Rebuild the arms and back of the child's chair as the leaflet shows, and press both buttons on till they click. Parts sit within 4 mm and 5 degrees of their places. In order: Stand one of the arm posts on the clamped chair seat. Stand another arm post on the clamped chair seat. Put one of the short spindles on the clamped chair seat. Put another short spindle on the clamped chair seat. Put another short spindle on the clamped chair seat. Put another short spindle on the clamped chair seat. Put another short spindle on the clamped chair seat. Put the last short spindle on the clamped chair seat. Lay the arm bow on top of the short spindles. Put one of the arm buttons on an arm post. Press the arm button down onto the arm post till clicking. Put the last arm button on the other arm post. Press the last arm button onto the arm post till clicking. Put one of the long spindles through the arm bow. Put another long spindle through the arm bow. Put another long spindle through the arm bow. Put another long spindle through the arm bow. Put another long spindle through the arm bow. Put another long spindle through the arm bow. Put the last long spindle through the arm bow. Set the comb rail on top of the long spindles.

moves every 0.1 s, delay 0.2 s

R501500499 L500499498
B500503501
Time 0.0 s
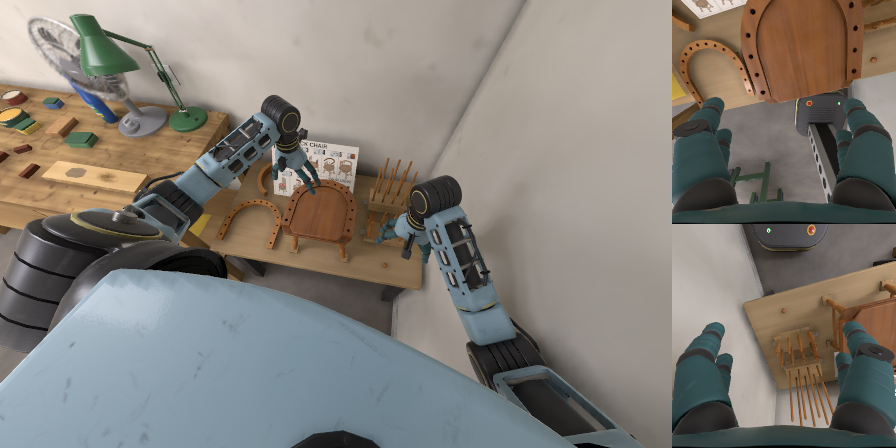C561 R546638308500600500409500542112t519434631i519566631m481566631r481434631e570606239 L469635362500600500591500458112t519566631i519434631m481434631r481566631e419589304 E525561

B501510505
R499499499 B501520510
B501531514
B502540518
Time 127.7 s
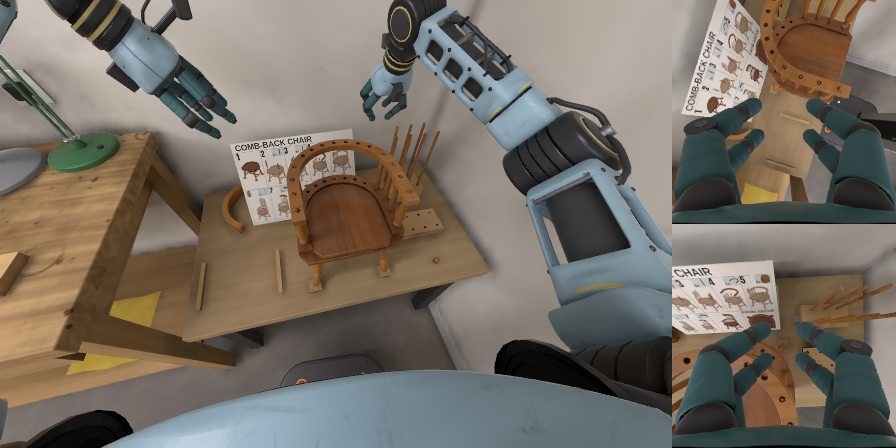C554 R529572390493590543599500517024t519480631i519520631m481520631r481479631e576547308 L449549341542588523549500413042t518529631i519471631m481471631r481529631e392539272 E492554

R542530484500492500500
R548536480500490500500
R552540477500489500500
R553542474500489500500
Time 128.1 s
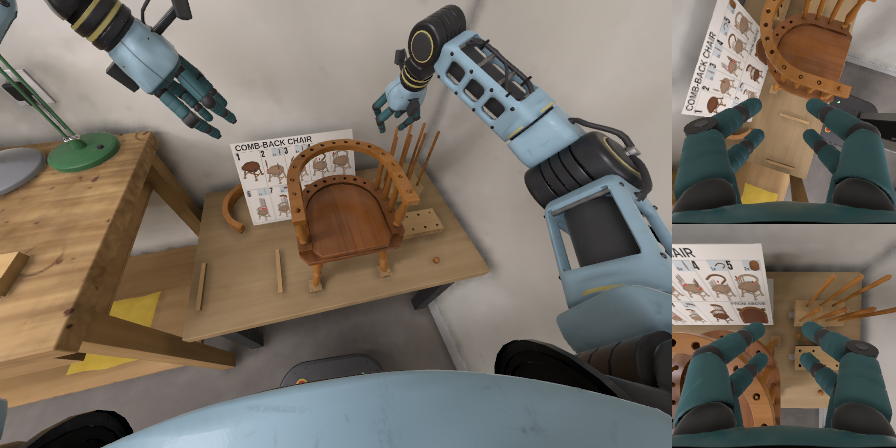C554 R540581386489590542597500525035t519474631i519526631m481526631r481474631e589553302 L449549341542588523549500413042t518529631i519471631m481471631r481529631e391539272 E492554

R553543472499489500500
R552543469499488500500e544509459
R550543467499488500500e540504458
R547544463499488500500
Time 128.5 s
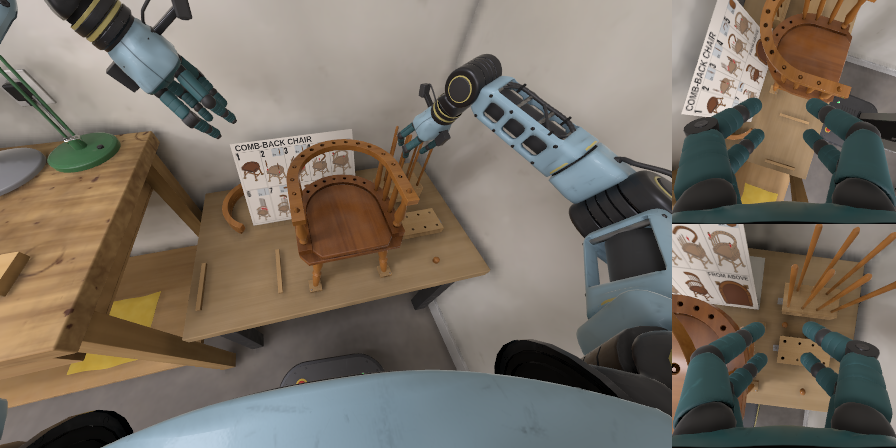C554 R557595378484590541593500537036t519474631i519526631m481526631r481474631e605559290 L449549341542588523549500413042t518529631i519471631m481471631r481529631e391539272 E492554

R544544460499488501500
R539544455499488501500
R535544452500489500500
R529545450500489500500
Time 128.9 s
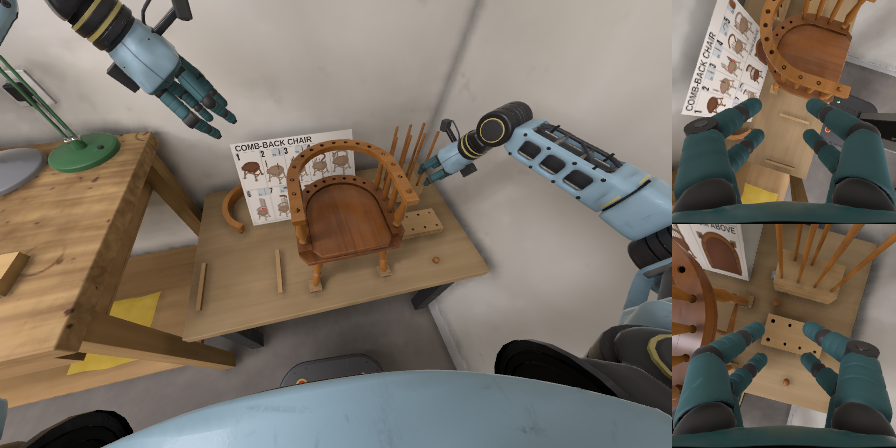C554 R572610366478590538587500550036t519474631i519526631m481526631r481474631e617559275 L449549341542588523549500413042t518529631i519471631m481471631r481529631e391540272 E492554

R525547450500490500500
R521552454499491500500
R518557459499492500500
R514562466499493500500
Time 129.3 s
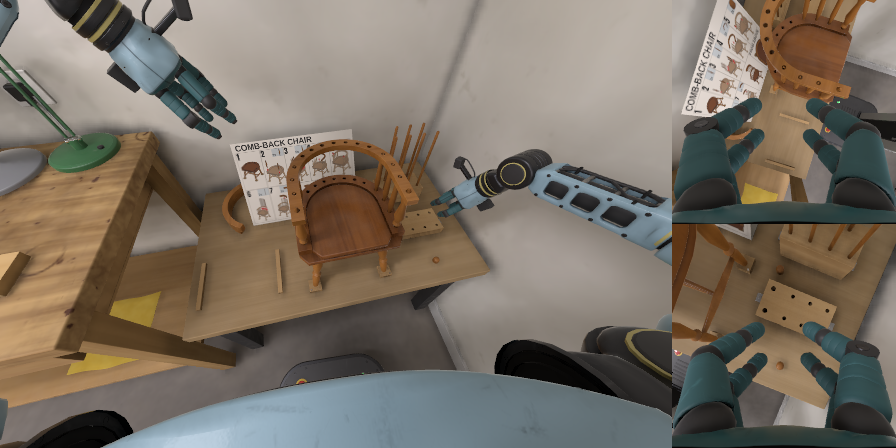C554 R581626350474590536581499559036t519474631i519526631m481526631r481474631e623554262 L449549341542588523549500413042t518529631i519471631m481471631r481529631e391540272 E492554

R511565473500495500500
R507566480500496500500
R505563487
R503552492
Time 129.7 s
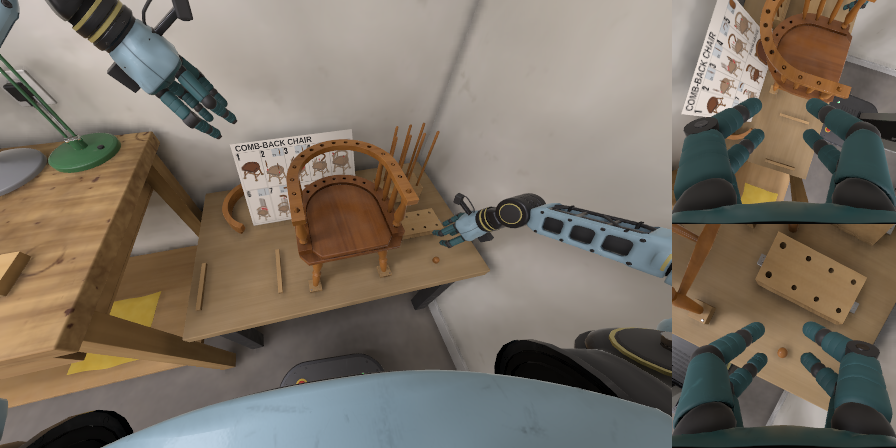C554 R585647341471590533576500565036t519474631i519526631m481526631r481474631e623557261 L449549341542588523549500413042t518529631i519471631m481471631r481529631e391540272 E492554

R501539496
R500523498
hold
hold
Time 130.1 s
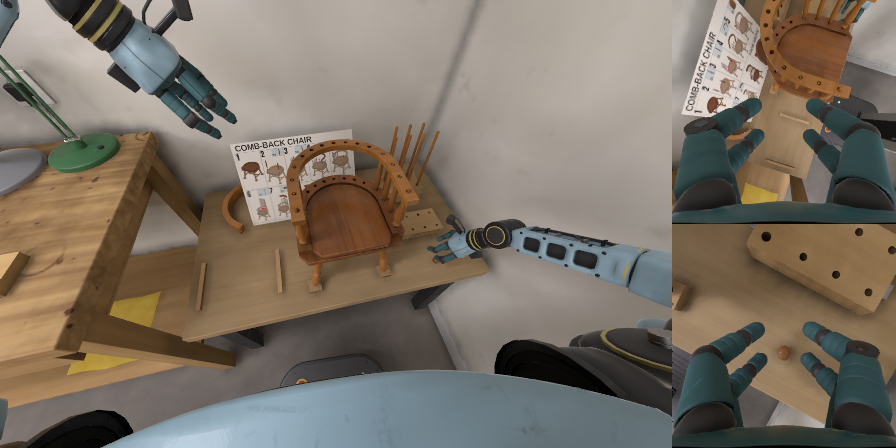C554 R585662339471590533576500566036t519474631i519526631m481526631r481474631e621564264 L449549341542588523549500413042t518529631i519471631m481471631r481529631e391540272 E492554

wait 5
R499498500
hold
hold
R499499499
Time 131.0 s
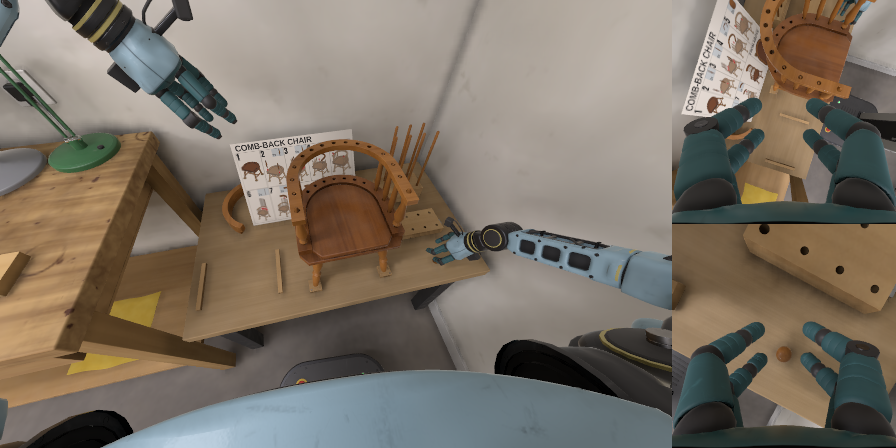C554 R585663339471590533576500565036t519474631i519526631m481526631r481474631e620565264 L449549341542588523549500413042t518529631i519471631m481471631r481529631e391540272 E492554

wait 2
R500505498
R500511498500499500500
R500517498
R500519499
